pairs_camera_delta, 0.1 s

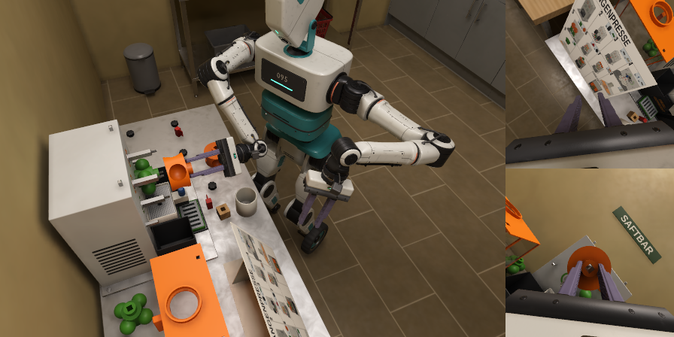R -196 -2 1103, -82 26 -51, -25 -96 -9, 38. L 172 158 1048, -27 78 57, -96 -24 -12, 40. Base. Camera 1190, 0 -66 -75

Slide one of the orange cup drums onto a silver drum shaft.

R: position x=-10 y=+2 z=-3 grip=-10 | L: position x=+0 y=+0 z=+0 | base forward=+0 left=+0 turn_left=+0.0
